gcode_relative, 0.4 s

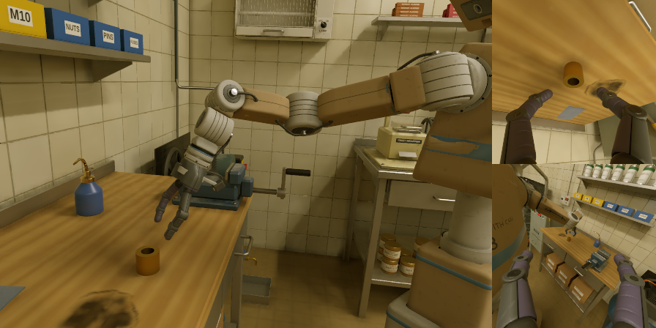R 273 -104 1273, 9 99 -14, 97 -5 25, 126, tips 0 -74 146, 0 74 147. L 351 705 983, 8 46 -88, -99 15 -1, 70, tips 0 44 146, 0 -43 147. Camera -278 972 1296, 77 -59 -25, -60 -80 5

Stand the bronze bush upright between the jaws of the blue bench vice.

T2 G91 G1 X3.8 Y24.0 Z-46.6 A0.0 B0.0 C0.0 S65.8
T2 M100 (thumb) 0.0 -1.4 -0.7
T2 M100 (index) 0.0 3.8 -0.5
